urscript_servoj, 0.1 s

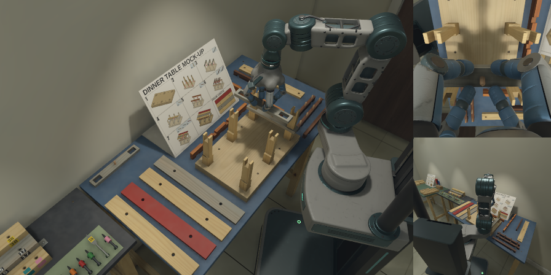R joints 75 -80 -14 117 1 77 73, 361 -145 1070, 0 -1 -100, 33 -94 1, 38, tips 0 -29 158, 30 0 157, 0 28 157, -28 0 158. Torso joints 586. Base. Camera 342 727 1881, 16 -63 -76, -97 -24 0
servoj([1.3162, -1.3887, -0.2413, 2.0395, 0.0236, 1.3419, 1.2826])
rq_move(195)
set_thumb([0.000, -0.029, 0.158])
set_index([0.030, 0.000, 0.157])
set_middle([0.000, 0.028, 0.157])
set_ring([-0.028, 0.000, 0.158])
set_torso([0.586])
set_base([0.000, 0.000, 0.0000])

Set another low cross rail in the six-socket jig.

servoj([1.2338, -1.4117, -0.2089, 2.0476, -0.0074, 1.2986, 1.4158])
rq_move(218)
set_thumb([0.000, -0.018, 0.154])
set_index([0.017, 0.000, 0.152])
set_middle([0.000, 0.014, 0.151])
set_ring([-0.012, 0.000, 0.151])
set_base([0.000, 0.000, -0.0002])
